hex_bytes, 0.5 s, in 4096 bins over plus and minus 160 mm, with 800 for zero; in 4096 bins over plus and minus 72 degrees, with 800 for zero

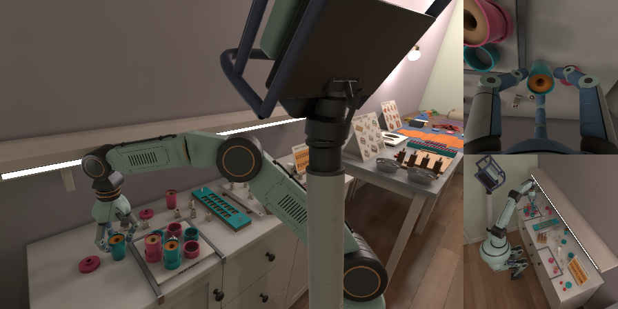R -313 506 535, -1 100 0, -96 -1 -29, 48, tips 0 -31 147, 28 16 147, -28 16 147. Base. Camera 573, 2 38 93, 100 -5 0

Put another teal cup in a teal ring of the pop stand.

800800800800800800D048008567E578F7C57D98717C77D9800800800
